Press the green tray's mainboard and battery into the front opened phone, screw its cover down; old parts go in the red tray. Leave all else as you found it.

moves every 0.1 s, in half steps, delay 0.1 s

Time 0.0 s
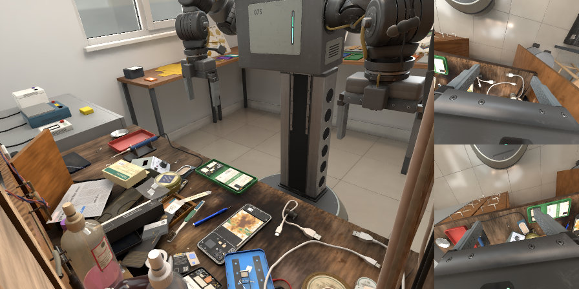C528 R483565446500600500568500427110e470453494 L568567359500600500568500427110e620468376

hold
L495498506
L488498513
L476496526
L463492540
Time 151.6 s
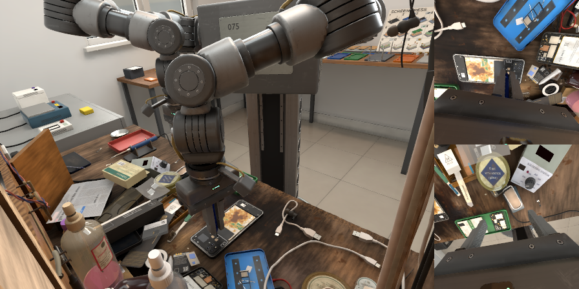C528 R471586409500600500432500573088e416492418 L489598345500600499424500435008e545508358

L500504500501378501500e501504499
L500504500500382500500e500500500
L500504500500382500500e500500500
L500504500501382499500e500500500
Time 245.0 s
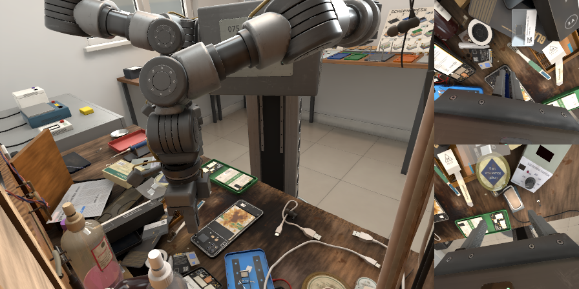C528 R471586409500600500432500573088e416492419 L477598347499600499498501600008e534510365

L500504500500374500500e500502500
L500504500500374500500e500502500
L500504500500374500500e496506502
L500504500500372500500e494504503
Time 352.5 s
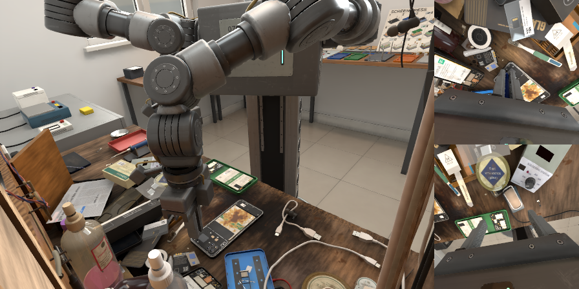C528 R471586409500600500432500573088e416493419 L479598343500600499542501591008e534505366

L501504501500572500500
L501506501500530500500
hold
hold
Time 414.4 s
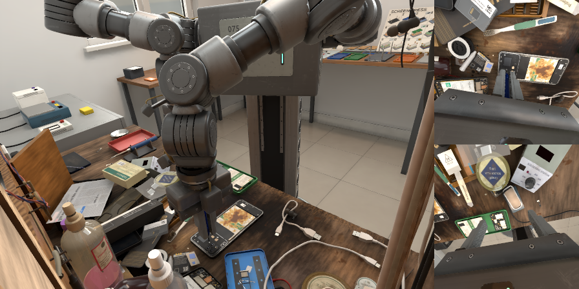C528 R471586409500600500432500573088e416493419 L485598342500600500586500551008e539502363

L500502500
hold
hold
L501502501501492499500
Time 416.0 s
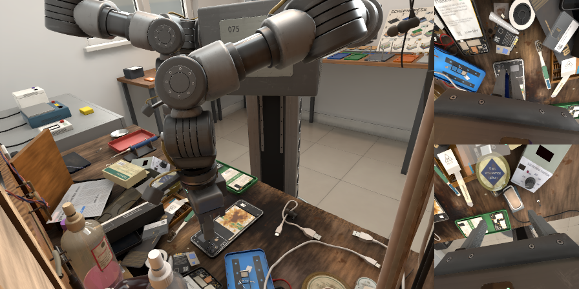C528 R471586409500600500432500573088e416493419 L485598342500600500454500589008e541510360

L501504501500388500500e500502500
L500504500500388500500e500500500
L500504500501396499500e494502503
L500504500501432499500
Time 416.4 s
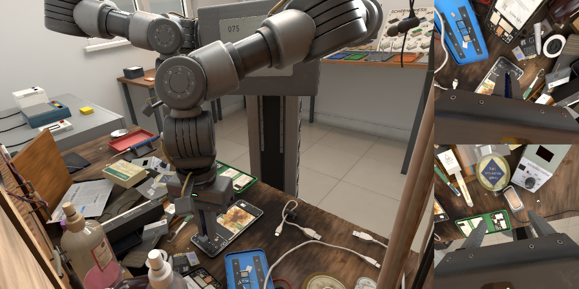C528 R471586409500600500432500573088e416493419 L485598342500600500402500522008e540510360

hold
L501504501500496500500
hold
hold
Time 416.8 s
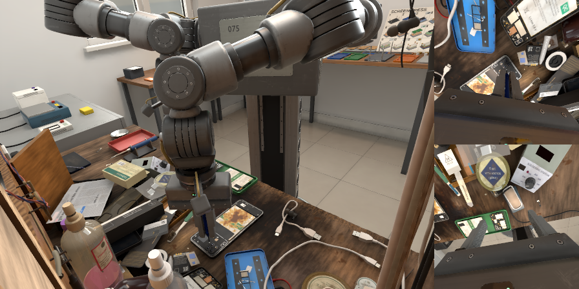C528 R471586409500600500432500573088e416493419 L485598342500600499400500509008e540510360

L500504500500454500500e499498501
L500504500500408500500e499498501
L500504500500384500500e500504500
L500504500501382499500e496506502
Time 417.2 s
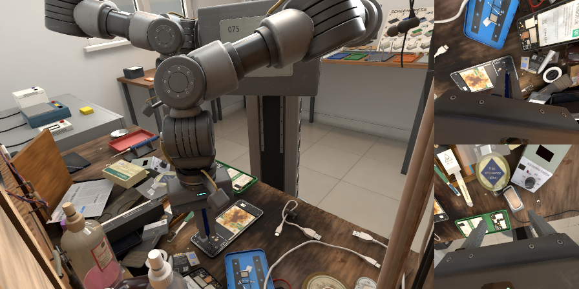C528 R471586409500600500432500573088e416493419 L485598342500600499405500468008e540510360

L500504500501382499500e494502503
L500504500500382500500e500500500
L501504501500382500500e500502500
L501504501501382501500e501504499
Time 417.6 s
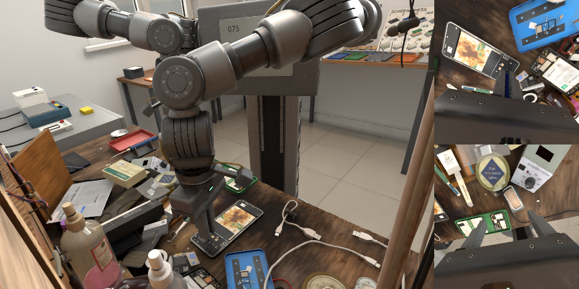C528 R471586409500600500432500573088e416493419 L485598342500600499460500408008e540510361

L500504500501380501500e501504499
L501504499500380500500e500502500
L501504499501382499500e501504499
L501504499500390500500e500500500
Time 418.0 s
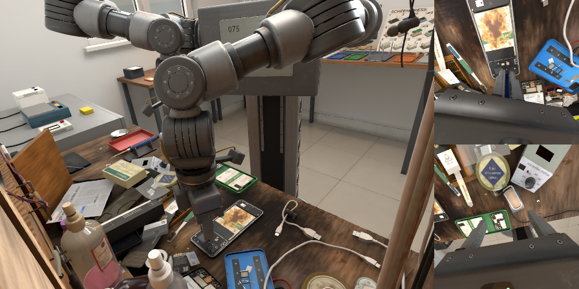C528 R471586409500600500432500573088e416493419 L485598342500600500542500409008e540510361

L500504500500428500500
L500504500500472500500
hold
hold
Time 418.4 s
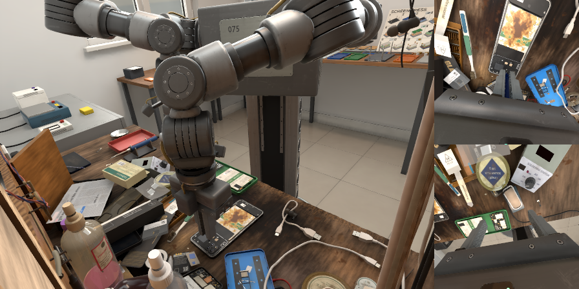C528 R471586409500600500432500573088e416493419 L485598342500600500576500435008e540510361

L500500500
L500498500500510500500
L500498500500548500500
L500498500500590500500
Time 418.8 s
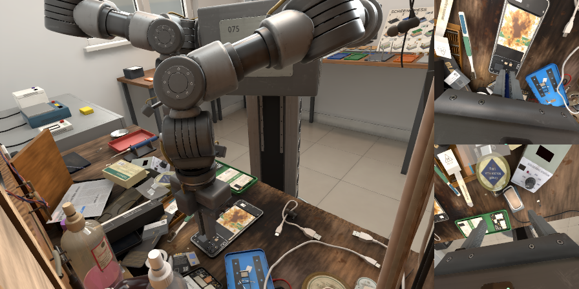C528 R471586409500600500432500573088e416493419 L485598342500600500573500431008e540510361

L500498500500612500500e495470509
L500498500500618500500
L500498500500618500500
L501500501500618500500
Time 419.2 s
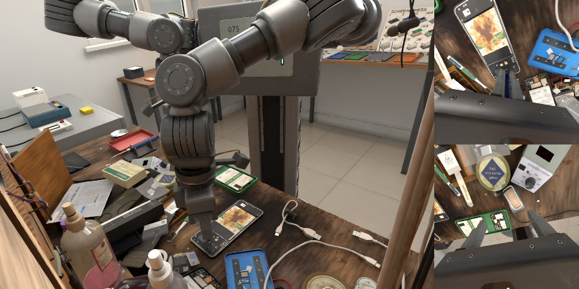C528 R471586409500600500432500573088e416493419 L485598342500600500502500400008e539505362

L501500501500618500500e497492503
L500498500500618500500e501502499
L500500500500618500500e503506497
L500500500500618500500
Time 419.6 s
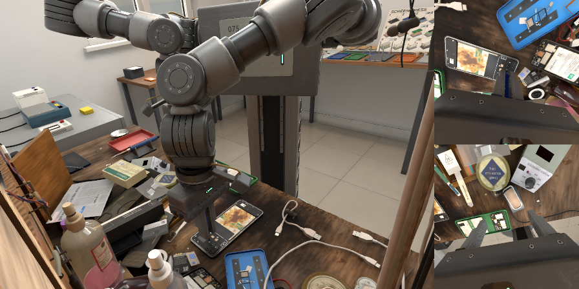C528 R471586409500600500432500573088e416493419 L485598342501600500427500432008e539503363

L500500500500618500500e500498500
L500498500500618500500e506500497
L501500501500618500500e504506496
L501500499500618500500
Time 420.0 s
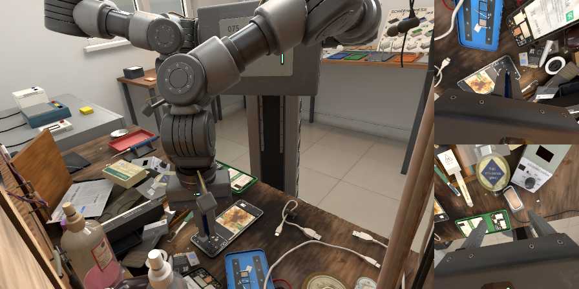C528 R471586409500600500432500573088e416493419 L485598342500600500400500509008e539502363

L500500500500620500500e504498498
L500500500500618500500e501502499
L500500500500618500500e501502499
L500498500500618500500e500498500
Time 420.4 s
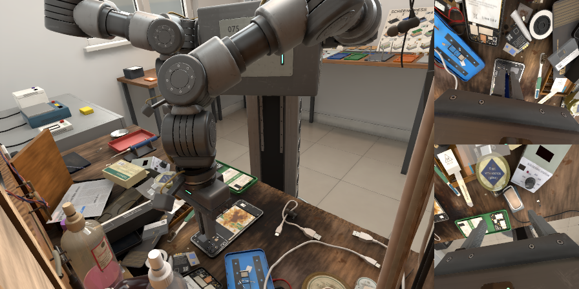C528 R471586409500600500432500573088e416493419 L485598342500600500440500580008e539502363

L500500500500620500500e504498498
L500500500500618500500e501502499
L500500500500620500500e501502499
L500500500500618500500e500498500
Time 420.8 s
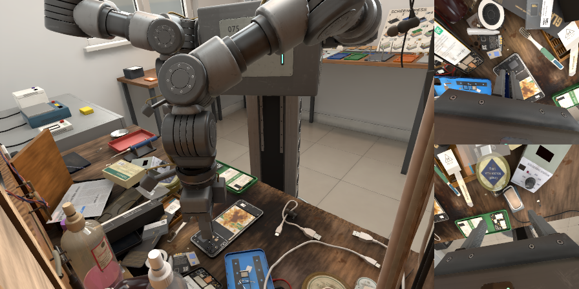C528 R471586409500600500432500573088e416493419 L485598342500600500531501595008e539502363

L501500501500618500500e500498500
L500498500500610500500
L500502500500574500500
L500504500
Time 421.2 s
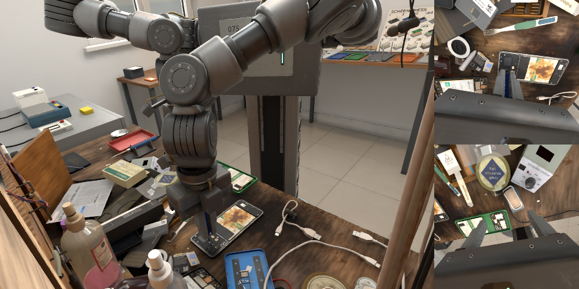C528 R471586409500600500432500573088e416493419 L485598342499600500584501554008e539501363

hold
hold
L500504500500492500500
L500504500500484500500
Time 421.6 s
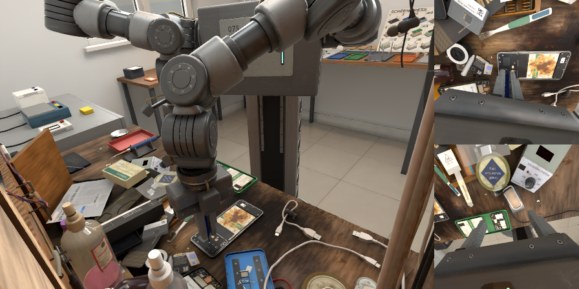C528 R471586409500600500432500573088e416493419 L485598342499600500587501549008e539501363

L500504500500478500500
L500504500500470500500
L500504500500440500500
L500504500501408501500
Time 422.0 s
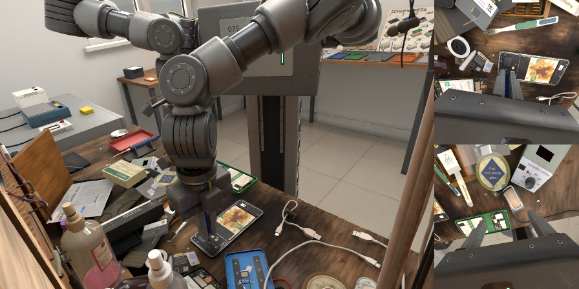C528 R471586409500600500432500573088e416493419 L485598342500600500576501565008e539502363

L500504500501392501500
L500504500500388500500
L500504500500388500500
L501504501500386500500
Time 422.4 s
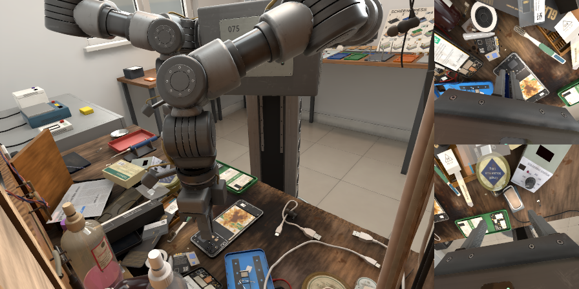C528 R471586409500600500432500573088e416493419 L485598342500600499503501600008e540508361

L501504501500386500500e500520497
L500504500500388500500e501506499
L500504500500386500500e500502500
L500504500500386500500e500502500
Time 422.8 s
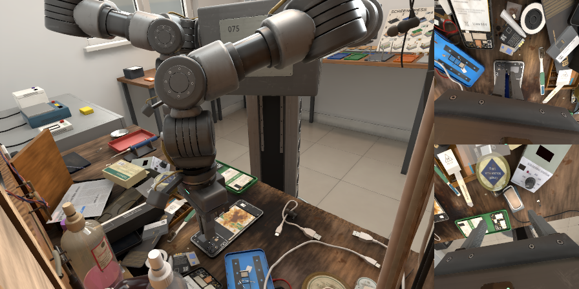C528 R471586409500600500432500573088e416493419 L485598342500600499438501578008e541510360

L500504500500388500500e499498501
L501504499500396500500
L501504499500430500500
hold
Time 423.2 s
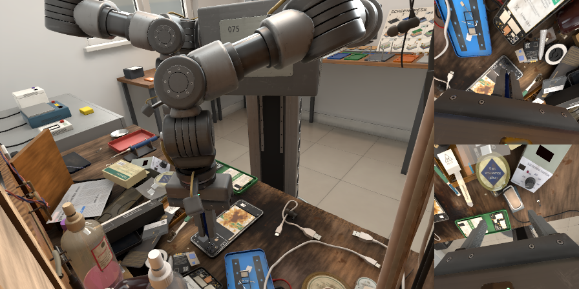C528 R471586409500600500432500573088e416493419 L485598342500600499401500516008e540510360

L500504500500492500500
hold
hold
L500504500501454499500e497492503
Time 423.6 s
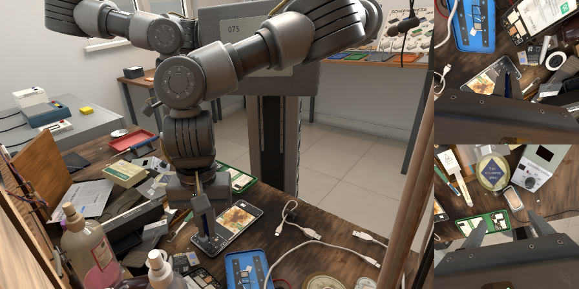C528 R471586409500600500432500573088e416493419 L485598342500600499400500509008e540511360

L500504500501406501500e499494501
L500504500500382500500e499496501
L500504500500382500500e500502500
L500504500500382500500e496506502
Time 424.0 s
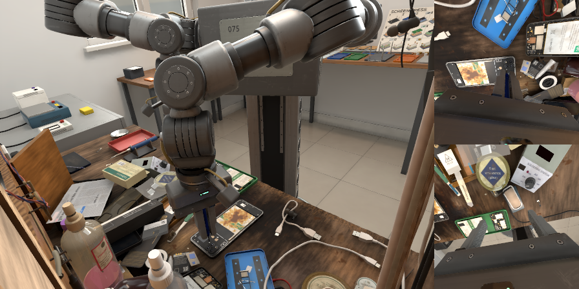C528 R471586409500600500432500573088e416493419 L485598342500600499419500441008e540509361

L500504500500380500500e501504499
L501504499500380500500e500502500
L501504499501380501500e500502500
L501504499501380501500e501504499
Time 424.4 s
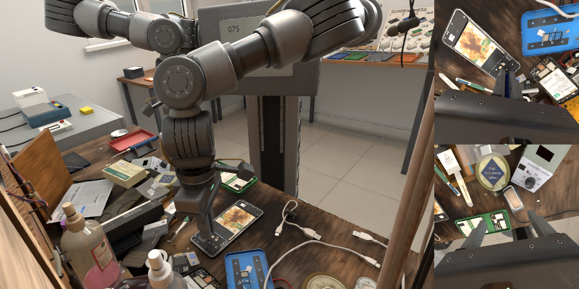C528 R471586409500600500432500573088e416493419 L485598342500600500480500402008e540510361

L500504500500378500500e501504499
L500504500500378500500e501504499
L500504500500388500500e501504499
L501504499501428499500
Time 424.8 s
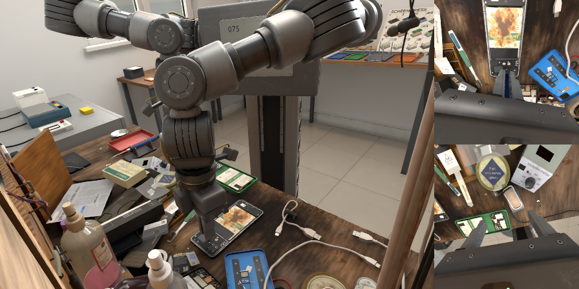C528 R471586409500600500432500573088e416493419 L485598342500600500560500420008e540510360

L501504499501470499500
hold
hold
L501502501
L501498501
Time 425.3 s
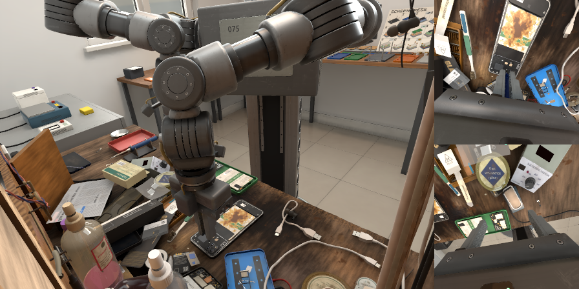C528 R471586409500600500432500573088e416493419 L485598342500600501576500435008e540511361

L504498504500500500500
L507498507
L506496508
L503494506500508500500
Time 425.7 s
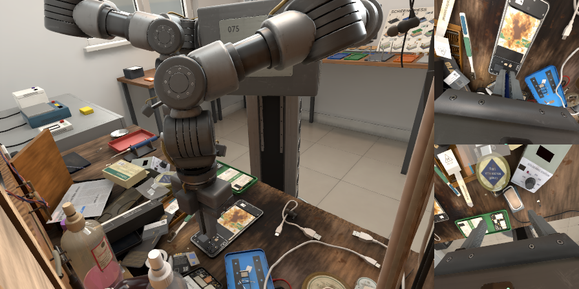C528 R471586409500600500432500573088e416493419 L485598343500600500576500435008e541510360

L501494501500546500500
L504498498500590500500
L504498498500614500500e502470504
L507500498500616500500
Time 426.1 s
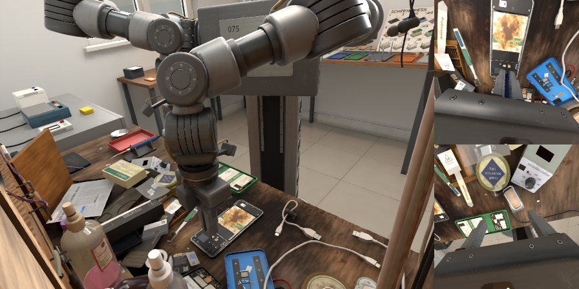C528 R471586409500600500432500573088e416493419 L486597343500600500543500410008e542506360

L504498498500616500500
L504500498500618500500e496468510
L506498497500618500500
L507500498500618500500e503484503
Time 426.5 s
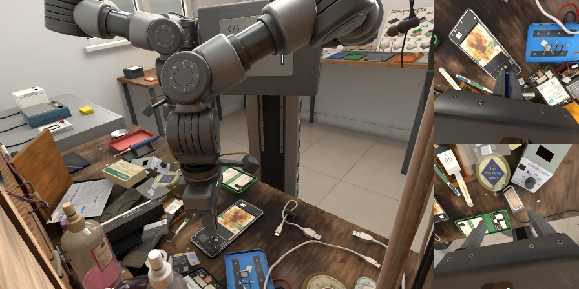C528 R471586409500600500432500573088e416493419 L487597343501600500472500404008e541502361

L504500498500616500500e506500497
L506500497500616500500e504504496
L506500497500618500500e508502494
L506500497500618500500e507500495
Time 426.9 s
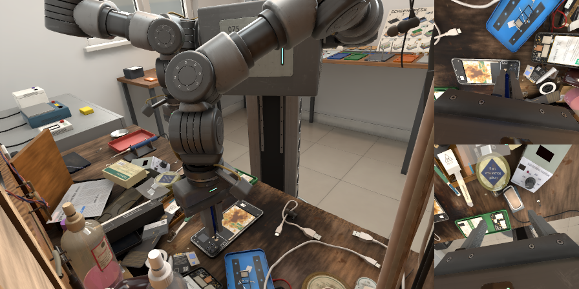C528 R471586409500600500432500573088e416493419 L488597342501600500406500467008e542500361

L504500498500618500500e504496498
L504498498500616500500e504496498
L506498497500618500500e506498497
L506500497500618500500e507500495
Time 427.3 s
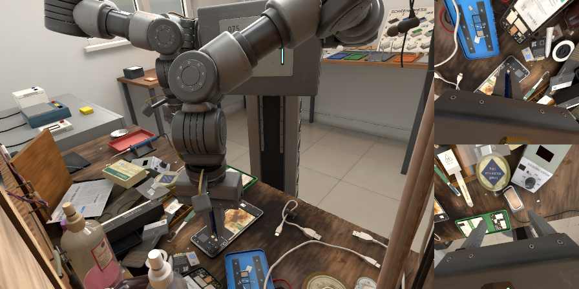C528 R471586409500600500432500573088e416493419 L489597342500600500412500547008e543499361

L506500497500618500500e506498497
L506500497500618500500e504496498
L506500497500618500500e506500497
L506498497500618500500e506498497
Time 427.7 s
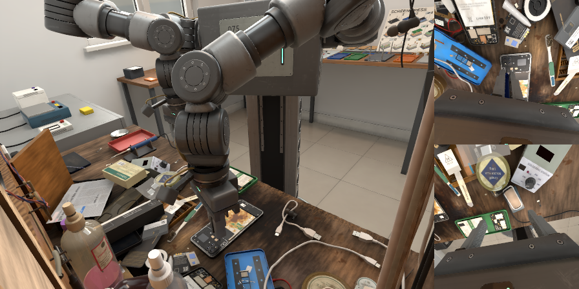C528 R471586409500600500432500573088e416493419 L490597341500600500466500594008e544499360

L504500498500618500500e506500497
L506500497500618500500e504496498
L506500497500618500500e501500499
L504498498500608500500
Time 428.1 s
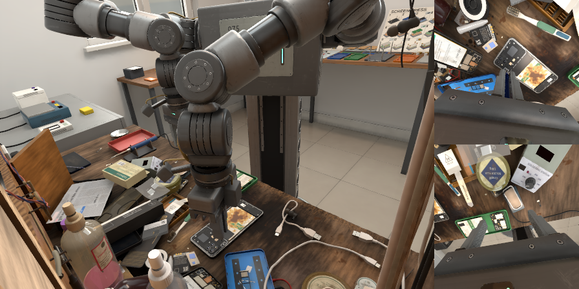C528 R471586409500600500432500573088e416493419 L491597341500600500548500588008e545499360

L503500500500572500500
hold
hold
hold
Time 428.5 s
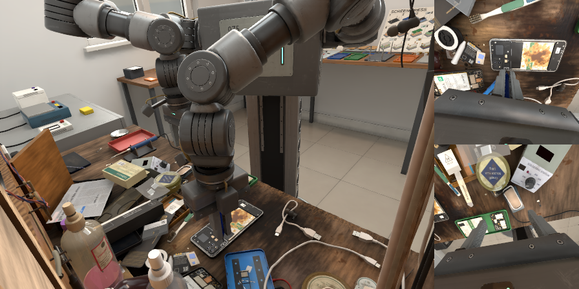C528 R471586409500600500432500573088e416493419 L492597340500600500585500552008e545497360

hold
hold
L500498500
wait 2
L500504500
L500508500
L500510500
